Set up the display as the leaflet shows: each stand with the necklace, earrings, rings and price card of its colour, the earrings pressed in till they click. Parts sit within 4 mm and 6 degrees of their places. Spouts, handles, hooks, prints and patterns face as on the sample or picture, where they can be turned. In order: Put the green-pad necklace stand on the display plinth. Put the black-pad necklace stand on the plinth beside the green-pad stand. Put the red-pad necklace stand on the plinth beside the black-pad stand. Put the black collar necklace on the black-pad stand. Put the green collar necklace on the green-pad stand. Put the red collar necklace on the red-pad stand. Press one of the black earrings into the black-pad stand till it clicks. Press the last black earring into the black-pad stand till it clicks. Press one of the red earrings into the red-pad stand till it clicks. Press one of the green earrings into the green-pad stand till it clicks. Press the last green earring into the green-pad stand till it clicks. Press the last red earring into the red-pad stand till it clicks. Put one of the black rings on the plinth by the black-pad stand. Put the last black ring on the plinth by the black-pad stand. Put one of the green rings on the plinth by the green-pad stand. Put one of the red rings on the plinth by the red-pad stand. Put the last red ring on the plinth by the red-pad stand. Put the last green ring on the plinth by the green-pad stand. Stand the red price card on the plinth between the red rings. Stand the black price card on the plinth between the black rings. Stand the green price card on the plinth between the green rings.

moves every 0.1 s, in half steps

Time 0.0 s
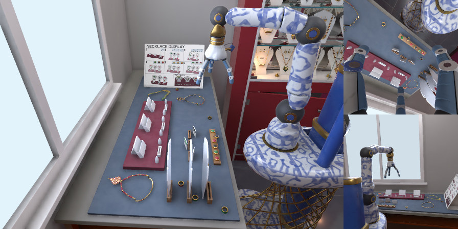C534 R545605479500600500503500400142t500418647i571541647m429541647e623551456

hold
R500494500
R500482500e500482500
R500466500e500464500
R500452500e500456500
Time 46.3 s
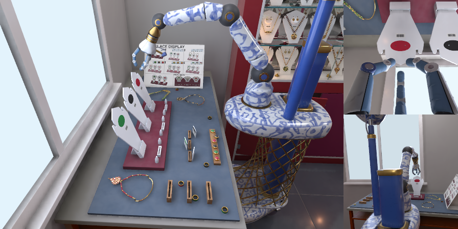C534 R458613536455589502450477416028t500478647i519511647m481511646e565549526

R532492499
R513496501
hold
hold
hold
Rt500497501i502502501m497501501
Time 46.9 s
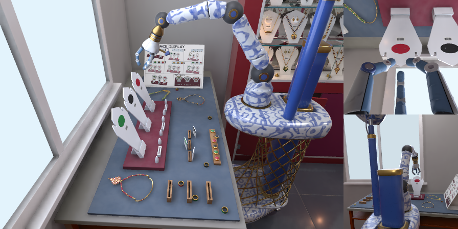C534 R461612536456590502450477416029t500478647i519511647m481511646e569546525

Rt500483505i515509505m485509505
Rt500465505i533519505m467519505
Rt500449499i544525500m456525500
Rt500462495i537521495m463521495
Rt500475494
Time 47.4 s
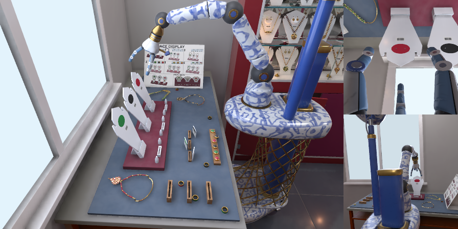C534 R461612536456590502450477416136t500424649i566538649m434538649e569546525

hold
hold
hold
R502500499500502500500t500502500m501500500
R506506504496510500500t500509500i495497500m505497500
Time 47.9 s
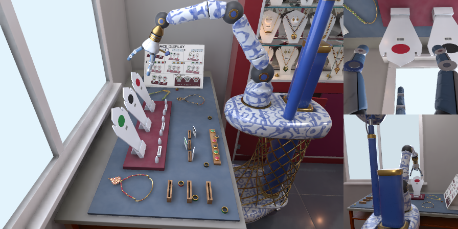C534 R461612536456590502449477417142t500418647i571541647m430540647e569546525

R512512508492520497500t500513500i490494500m510494500
R520522515487534495500t500511500i491495500m510495500
R528528518481546495500t500508499i492495499m509495499
R533534520478554494500t500506500i491495500m509495500
R536538523475558493500t500505500i491495500m510494500
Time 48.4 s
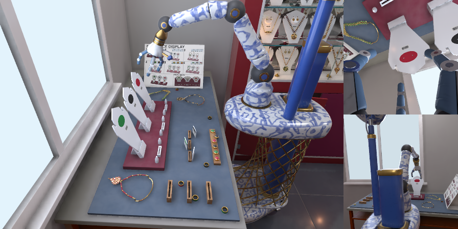C534 R468620541461592504421469448112t500434647i555532647m446532647e571545524

R535540524474560492500t500506500i490495500m510494500
R535538526476560491500t500507500i491495500m510494500
R537538525477560493500t500508500i491495500m510494500
R536538523480562494500t500508500i491494500m510494498
R536538523482562493500t500508500i490494496m510494493
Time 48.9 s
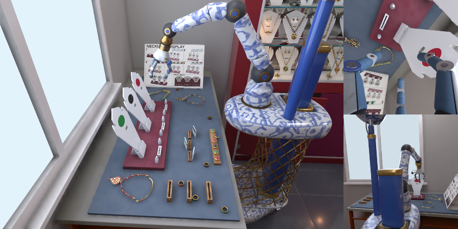C534 R478630548469595503405469507081t500446647i541524647m461522645e572545524

R536540523482562493500t500508500i490494492m510495490
R537540525482564493500t500508500i493496493m505497494
R537538525484564494500t500511495i496498494m502499496
R535538524486564493500t500512491
R535538524485564491500t500505498i496498497m503498498
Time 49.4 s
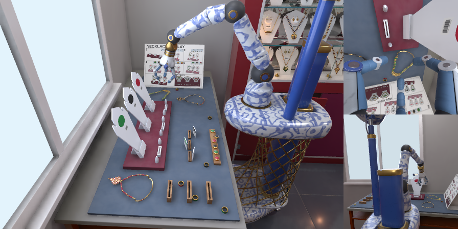C534 R487640554477597504422479559058t500461642i531518638m469518637e571545523

R535540524485562491500t500503502i493496497m507496498
R536538523486562493500t500501499i500500499m500500501e484510494
R536538523486564493500t500503496i500499500m500500501
R537538525488564492500t500505496i497498499m503498499
R535540526490564493500t500500497i502501501m498501500
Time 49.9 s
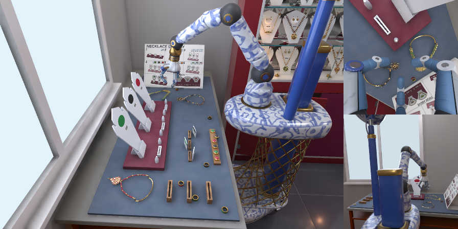C534 R497651561486599502468493595049t500466639i528516636m473516636e567548523

R536540523492564492500t500499498i503502501
R536538523492564492500
R535538526494566492500
R535538526496566491500
R536538523496564491500
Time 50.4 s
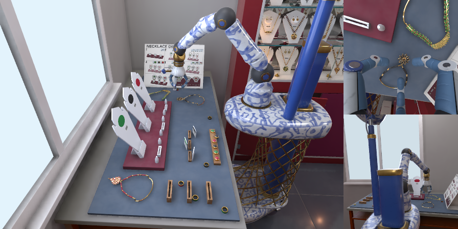C534 R508663568495600502535500594054t500465637i530517637m470517636e561552523

R533534520497558493500
R528530518498550495500
R519522513498538495500
R514514511498524496500
R507508506499512498500
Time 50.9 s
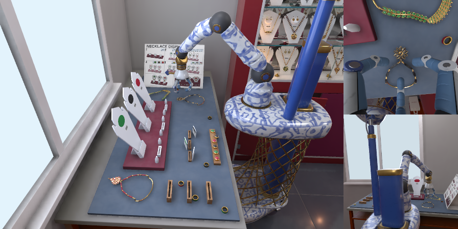C534 R514669572500600500565500576054t500465637i530518637m470517636e556556523

R503502501
hold
hold
R496520500500498500500
R492540501500496500500
R490552502500494500500
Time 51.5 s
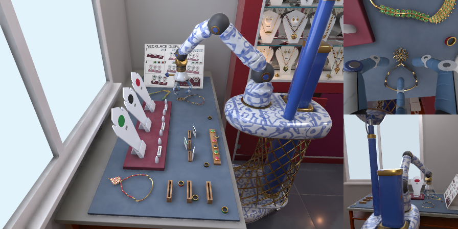C534 R513674572501600500566500575054t500465637i530518637m470517636e554559524

R493550503
R496544500
R500536500
R502520499
R500506500
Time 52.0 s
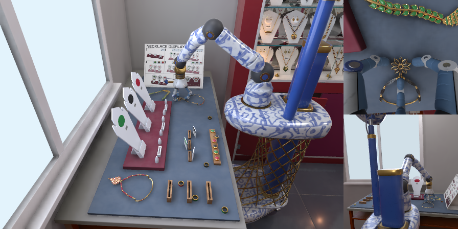C534 R512684572501600500564500576054t500465637i530518637m470517636e549565527

R500500500
Rm499501500
Rt500502498i498499497
R500502500t500506496i496498496m500501500
R500504500t500505496i496498497m501500500
R500504500t500502498i496498499
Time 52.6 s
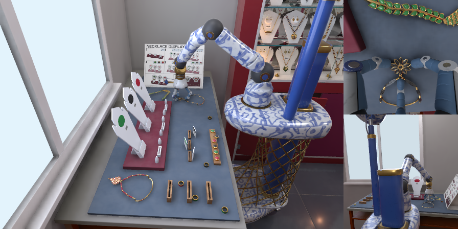C534 R512685572500600500564500576049t500470633i527516633m469518637e549565527

R500504500t500500499
Rt500501500i495497500
R500504500i500500499
Rt500502500
Rt500500501i495497497m506497498
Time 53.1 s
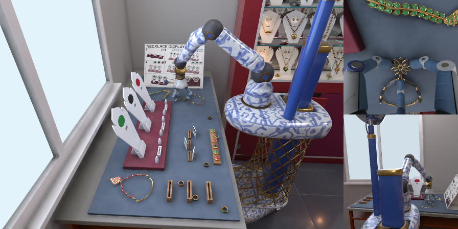C534 R512685572500600500564500576047t500470633i525515633m469518636e549565527

Rt500501500i494496498m507496498
hold
hold
R500492500i493497498
R499480498t500503499m507496498
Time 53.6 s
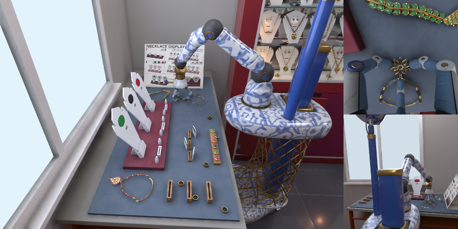C534 R512685573500600500564500577046t500469633i525513633m470517636e549565527

R500466500i492497497
R500458500t500505498i492496496m508496497
R500460500m509496497
R500466500t500506498i491495495
R500480500t500507497i490495494m510495496
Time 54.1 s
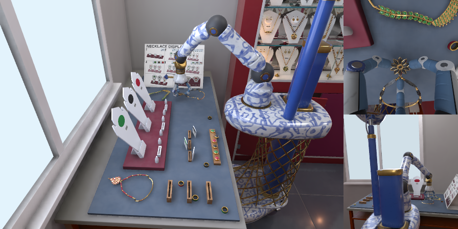C534 R512675572500600500564500576046t500469633i525513633m470516636e553560525

R500494500i489494494m511495496
Rt500508496i488494493m512494495
hold
R501498497500498500500
R498496490502488504500
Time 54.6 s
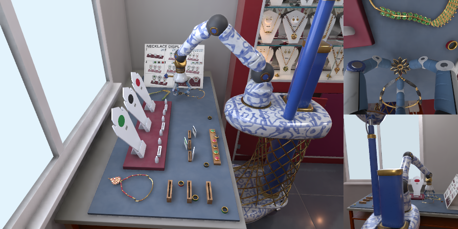C534 R512674572500600500564500577045t500469633i525514633m471516636e554560525

R494492481502478505500
R490486467504464509500
R485482456507452512500
R483478446508442514500
R481478443508438514500
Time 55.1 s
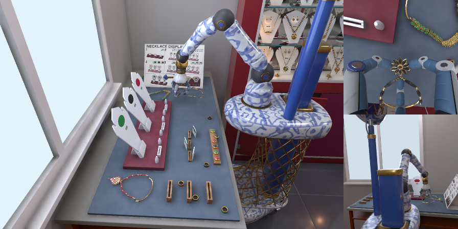C534 R509670563490599504531500595045t500469633i525514633m471516636e561552522

R481478443510436513500i488493493m511494496
R483476442510436513500
R485476441513436514500
R487476440515438513500
R491478440518438512500
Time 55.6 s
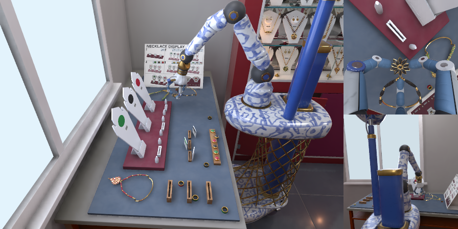C534 R504664547475597505473488596045t500469633i525514633m471516636e571545520

R491478440521440513500
R494476441524440514500
R498476440525440513500
R498478440527440512500
R498478440527442512500
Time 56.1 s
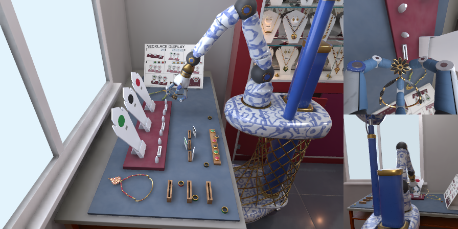C534 R502658530460591508429464561045t500469633i525514633m471516636e581540515

R496478441528442514500i489492493m511495497
R494478441528442514500
R484478444529442511500
R471478443531444510500
R455478443534446513500
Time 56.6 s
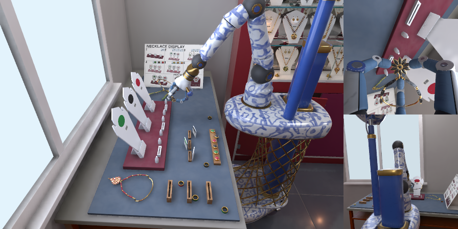C534 R498652514445584506416445504045t500469634i525513633m471516636e586538508

R443476444539448514500
R428476446541450513500
R418478447541452513500
R410478450543452514500
R410478450543452514500t500509495m509494496
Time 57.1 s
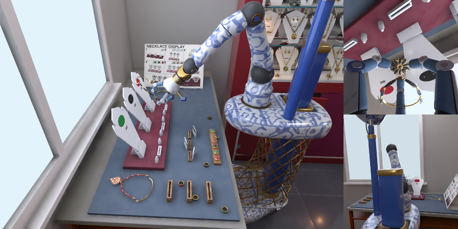C534 R478645499433574507435446446045t500469634i525513633m471516636e580544492

R416480454539458514500
R426482461533464511500
R444486472526472508500
R464490483516480506500
R482494493506490504500
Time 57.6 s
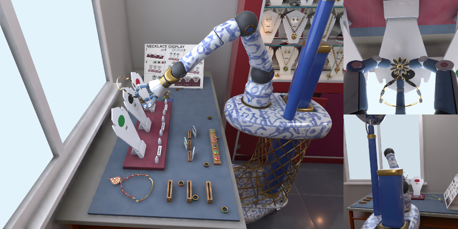C534 R461641489425566504461462416045t500469633i525513633m471516636e573551486

R495498498
R501500502501500502500
R501500502
hold
R500502500
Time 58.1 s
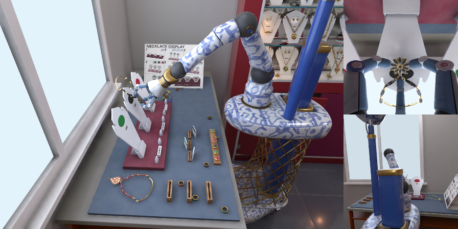C534 R460641489424565504463462415045t500469633i525513633m471516636e573551485

R504516498499500498500
R507532497
R507540497501500497500
R510540498501500497500
R511536500
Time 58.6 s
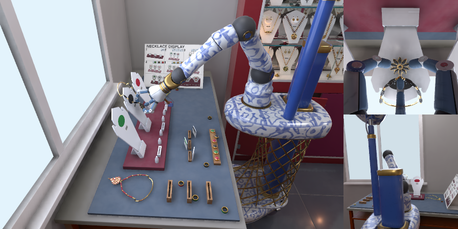C534 R462649488426567504462463415045t500469633i525513633m471516636e571555481

R513534499
R511532500499500503500
R507530501501500506500
R500526500502500510500
R495520498501500513500
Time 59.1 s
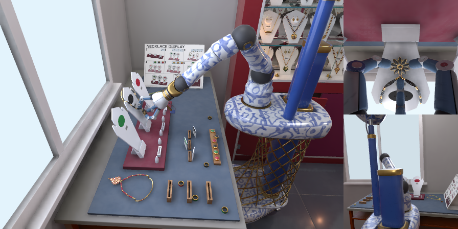C534 R463658488423564504464462415045t500469633i525513633m471516636e570562472

R491516500500500515500i489492493m509493497
R490512502500500515500
hold
R498500501
R501498502501500502500
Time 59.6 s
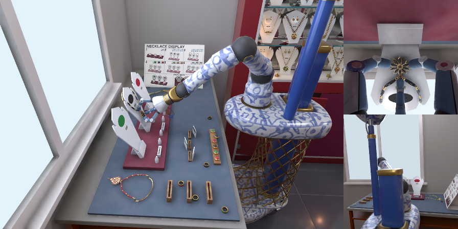C534 R462660488418557504468459415045t500469633i525513633m471515636e569569464

R500500500
hold
Rt500507496i492494495m506495498
Rt500503499i497498499m502498500
R502498499t500500501i501500500m500500501
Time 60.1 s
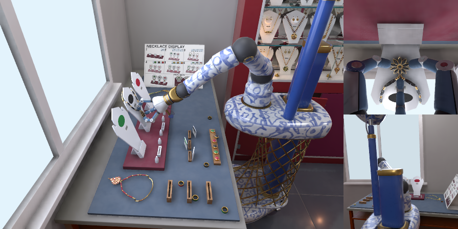C534 R462660488417556504468459415046t500469634i525513633m470516637e570570464

Rt500499502i501501500m499501502
R501498502t500498502i502501500m499501503
Rt500497503i502502500m498501504
Rt500498502i503502500m496502504
Rm495502504
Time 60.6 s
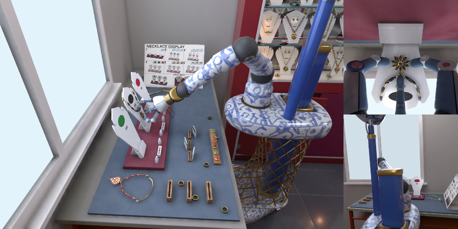C534 R462660488417556504468459415050t500466637i528515633m471516640e570570464

R500500500i500500499m496502503
R515490500i499499500m495502502
R530480504501500497500t500501499m495502501
R543480527507496490500t500500499i502502502m499501498
R545486552512490482500t500499500i503503504m502500496
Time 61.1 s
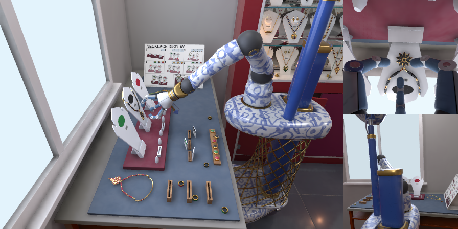C534 R469656492420559504468463413053t500466636i529515634m467518641e574564466

R535500581518484472500m503500495
R528512599523480468500t500499500
R524516605524476465500
R522512600520478467500
R514504572514484476500
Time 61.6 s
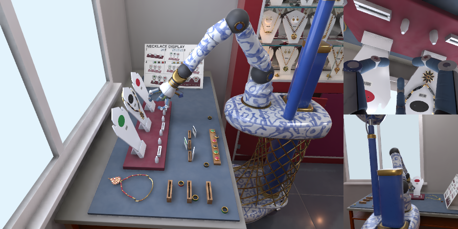C534 R476659515436577505477487403054t500465637i531517637m470518637e568550497

R512504543509490485500
R510508528506492489500
R508510529504492489500e497496617
R506506533504492489500e504504643
R505498531505492491500e508508623
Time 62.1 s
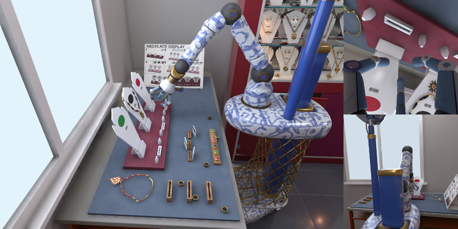C534 R478661526445583505484496401054t500465637i531517637m470518637e568548526

R506498528505490491500e508510588
R512506552508484483500e510522596
R517510584512478473500
R522512604511472467500
R524514605511470465500
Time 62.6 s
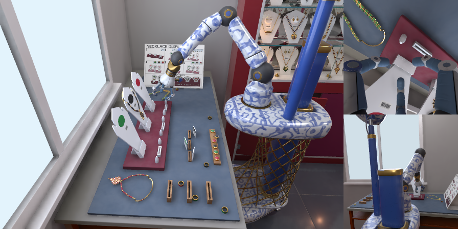C534 R483662547464593506504508400054t500465637i531517637m470518637e571555553

R524516603510468467500
R522520604510468467500
R521522602510470467500
R519522597508472468500
R514518577507476475500
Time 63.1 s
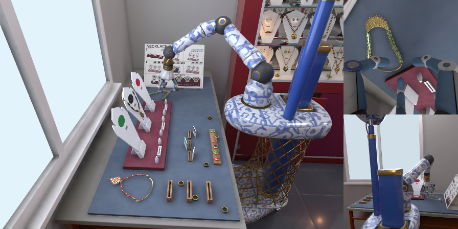C534 R489668574491599506533509406054t500465637i531517637m470518637e570569570

R511514554504484483500
R506506528502492490500
R502502510503496497500
hold
hold
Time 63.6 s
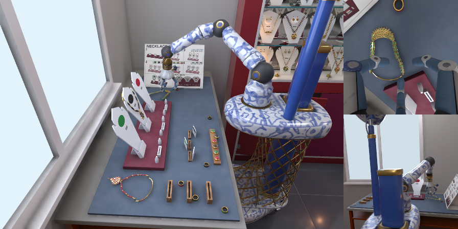C534 R491669579496600507539508408054t500465637i531517637m470518637e568574572

hold
B500494500
B500483500
B500470501
B500463501
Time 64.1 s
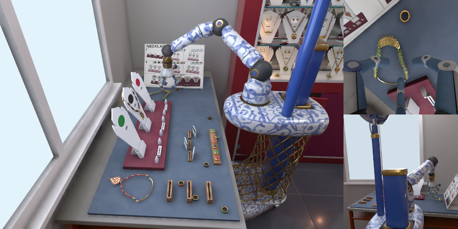C534 R491669588496600508539509409054t500465637i531517637m470518637e568573579

B500462501
B500468501
B501479500
hold
hold
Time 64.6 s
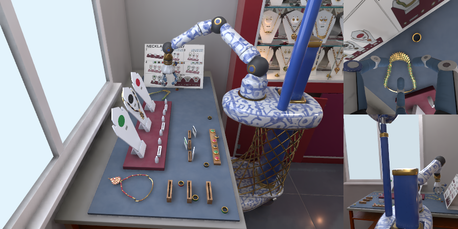C534 R492670599496600507539508409054t500465637i531517637m470518637e569574593

hold
hold
hold
hold
R497514503500498500500
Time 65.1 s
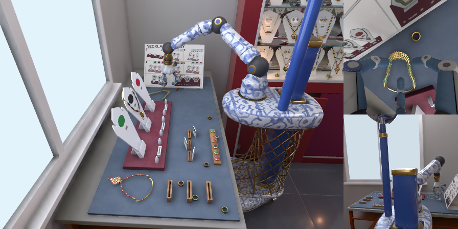C534 R492670599496600508540509409054t500465637i531517637m470518637e569574592

R493528510500494500500
R490534511500492500500
R490534511500494500500
R491534510502496499500
R494536507502496499500
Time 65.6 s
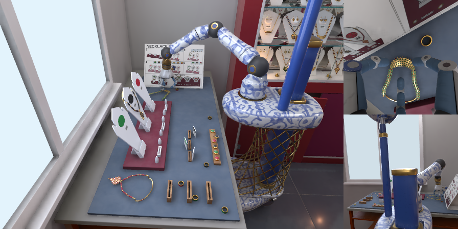C534 R489679602497600508545509411054t500465637i531517637m470518637e565580594

R495534504
R499530503
R499518503
hold
R500502500
hold
Rt500501498i497499497m502498497
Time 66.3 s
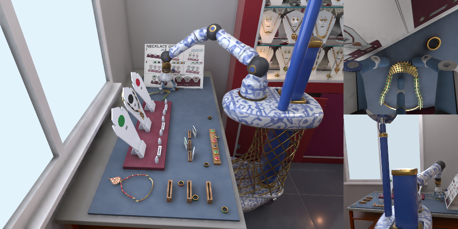C534 R489684602496600508545509411054t500465637i531517637m470518636e563584594

Rt500505496i495498496m504497496
R500504500
Ri496498498m504498499
R500502500i496498500m505498500
R500502500t500501500i499500500m501500500
